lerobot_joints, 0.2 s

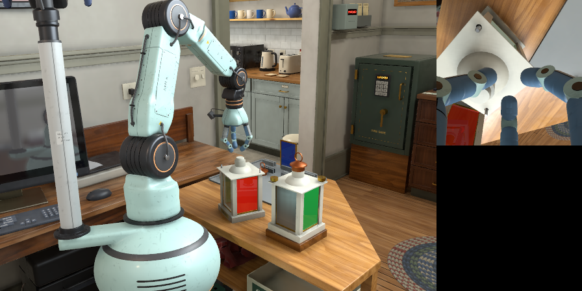R joints 49 10 115 9 46 9, 278 -316 238, 4 -4 -100, 44 -89 6, 28, tips 0 -23 146, 19 11 146, -19 11 146. Torso joints 272. Base. Camera -1111 24 693, 94 -19 -30, -20 -98 -3
{"j1.pos": 48.6, "j2.pos": 10.4, "j3.pos": 115.0, "j4.pos": 9.0, "j5.pos": 46.2, "j6.pos": 9.3, "grip.pos": 20, "thumb_x.pos": 0.0, "thumb_y.pos": -22.7, "thumb_z.pos": 145.8, "index_x.pos": 18.9, "index_y.pos": 10.9, "index_z.pos": 145.5, "middle_x.pos": -18.6, "middle_y.pos": 10.6, "middle_z.pos": 145.7, "t1.pos": 271.8, "forward.pos": 0.0, "left.pos": 0.0, "turn_left.pos": 0.0}

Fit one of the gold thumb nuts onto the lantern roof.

{"j1.pos": 44.6, "j2.pos": 13.1, "j3.pos": 113.2, "j4.pos": 10.5, "j5.pos": 41.6, "j6.pos": -4.1, "grip.pos": 23, "thumb_x.pos": 0.0, "thumb_y.pos": -24.0, "thumb_z.pos": 146.2, "index_x.pos": 21.7, "index_y.pos": 12.2, "index_z.pos": 146.6, "middle_x.pos": -21.5, "middle_y.pos": 12.3, "middle_z.pos": 146.7, "t1.pos": 271.7, "forward.pos": 0.0, "left.pos": 0.0, "turn_left.pos": 0.0}
